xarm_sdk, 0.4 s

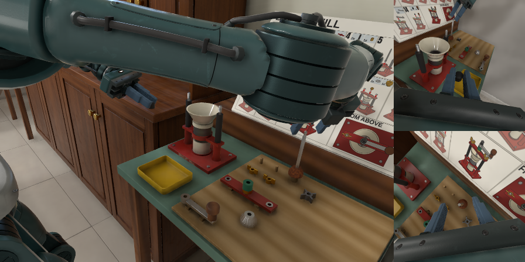R 574 -396 166, 30 37 -88, 78 -63 0, 55. L 386 -39 179, 28 -86 -42, -95 -32 1, 17. Base. Camera -46 -604 466, 66 59 -47, 68 -73 3
right.set_servo_cartesian([574.0, -396.4, 166.1, 179.8, -28.7, 51.3])
right.set_gripper_position(421)
left.set_servo_cartesian([386.1, -39.5, 178.6, 179.0, -64.9, -70.7])
left.set_gripper_position(130)
base.move(0.0, 0.0, 0.0)

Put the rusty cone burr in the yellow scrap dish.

right.set_servo_cartesian([573.2, -396.2, 122.3, 179.8, -28.7, 51.3])
left.set_servo_cartesian([386.2, -39.2, 178.7, 179.1, -64.9, -70.7])
left.set_gripper_position(2)
base.move(0.1, 0.0, 0.0)
